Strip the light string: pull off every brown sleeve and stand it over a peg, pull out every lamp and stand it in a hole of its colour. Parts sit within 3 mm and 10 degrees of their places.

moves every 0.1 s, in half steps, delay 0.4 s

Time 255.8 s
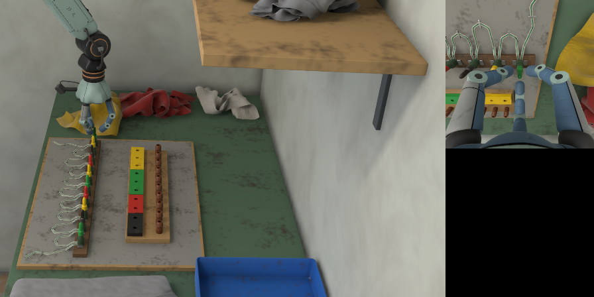C530 R431745692500600500542500591025t500480646i517510646m483510646e385615662

Rt500504500i497498500m504498500
Rt500504500i496498500m504497500
Rt500504500m500500499
Rt500499500i496498500m500500499
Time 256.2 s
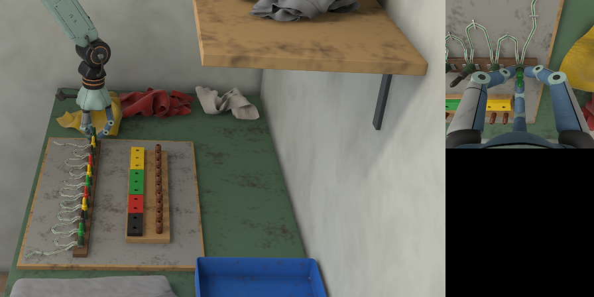C530 R431749692500600500542500591016t500484646i514508646m487508647e386617663

Rt500507496i491495495m511494494
R502498500t500513492i484491489m519489488
R502496500t500515492i483490488m521488487
R500488500t500515492i482490487m520488487
R500476500t500517490i479489485m522487485
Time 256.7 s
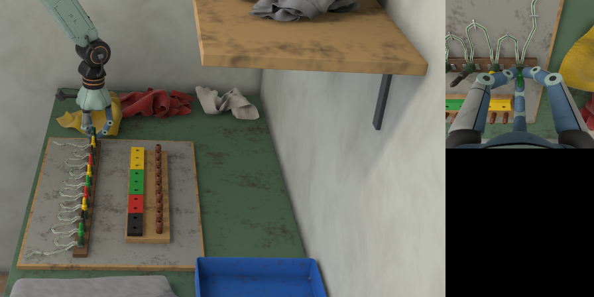C530 R431749692500600500542500591010t500487647i511506647m488507647e386617663

R498468500t500516491i481490487m520488486
R498464500t500514492i483491489m518490488
R508468491t500514493
R522478475
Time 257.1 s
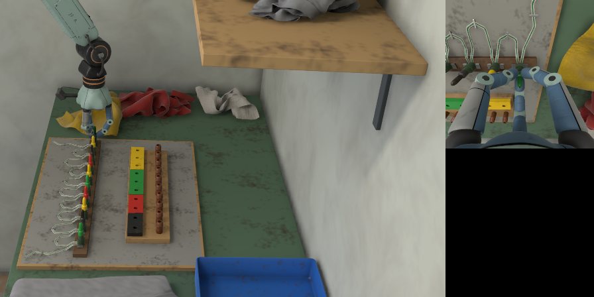C530 R431747693500600500542500591006t500489646i510505646m490505646e386617663

R540492456
R554502440
R564508429
R567512426
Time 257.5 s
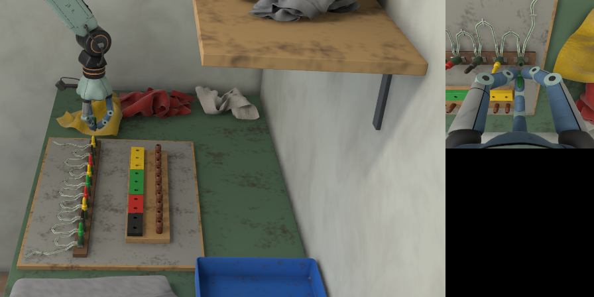C530 R432740691500600500542500591006t500489646i510505646m490505646e383613661

R567512426
R567512426t500515491i482490487m519489487
R564510427t500514492i483491488m518489488
R560510433
